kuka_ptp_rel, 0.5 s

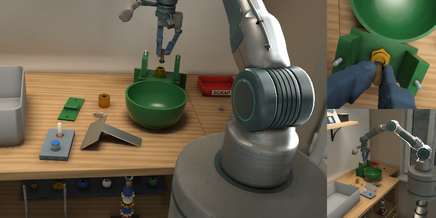R joints -26 49 74 1 57 20, 637 296 192, 0 1 -100, -9 100 1, 10. Torso joints 310. Base. Camera -701 149 741, 86 8 -50, 14 -99 9

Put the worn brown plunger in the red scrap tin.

PTP_REL {A1 7.45, A2 -0.89, A3 -5.88, A4 -0.34, A5 6.80, A6 -39.39}
GRIP(0.0)
